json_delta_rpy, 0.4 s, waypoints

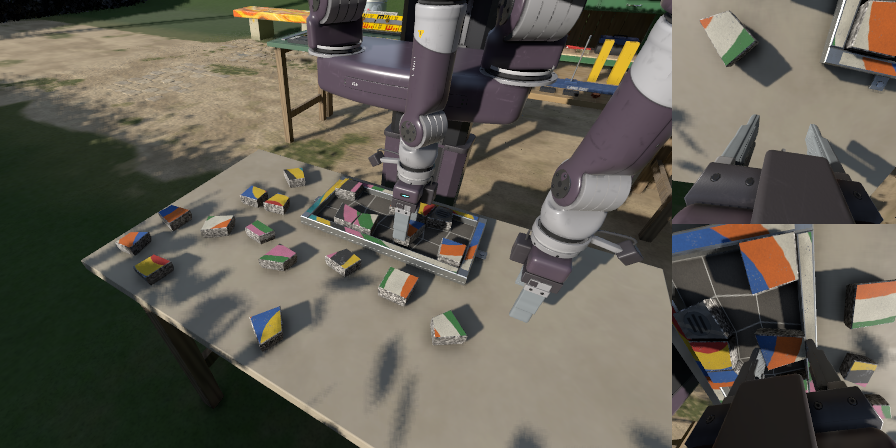R 226 80 859, 0 -1 -100, 100 4 0, 59. L 315 324 869, 0 0 -100, -100 -1 0, 67. Base. Camera 771 229 1322, -66 -39 -64, -51 86 -1

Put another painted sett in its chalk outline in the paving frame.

{"right": {"position": {"x": 0.6, "y": 0.4, "z": -16.9}, "rotation": {"roll": 0.1, "pitch": -0.1, "yaw": 0.0}, "grip": 0.49}, "left": {"position": {"x": 0.1, "y": 0.0, "z": -0.1}, "rotation": {"roll": 0.1, "pitch": 0.0, "yaw": 0.0}}, "base": {"forward": 0.1, "left": 0.0, "turn_left": 0.0}}
